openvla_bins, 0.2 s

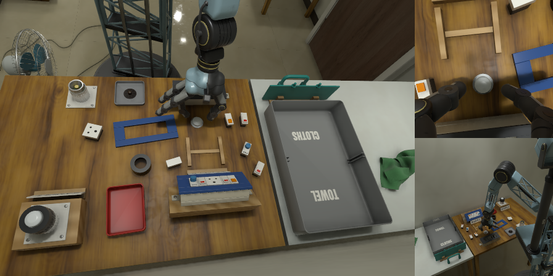R -29 -81 777, -16 65 74, -99 -11 -12, 56, tips 0 -41 176, 30 124 157, 0 39 178, -30 125 157. Camera 719, 16 -43 -89

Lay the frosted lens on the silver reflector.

126 133 138 128 128 128 76 128 131 128 128 128 128 128 124 128 128 128 128
